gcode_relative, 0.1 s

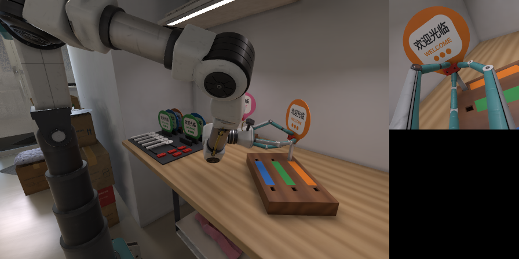R 657 -473 956, 73 -68 -7, -38 -32 -86, 23, tips 0 -18 198, 14 8 199, -17 10 199. Base. Camera -16 -716 1209, 61 73 -31, 75 -66 -4

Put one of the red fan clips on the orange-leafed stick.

G91 G1 X0.0 Y0.0 Z0.0 A0.0 B0.0 C0.0 S24.9
M100 (thumb) 0.0 -2.1 0.1
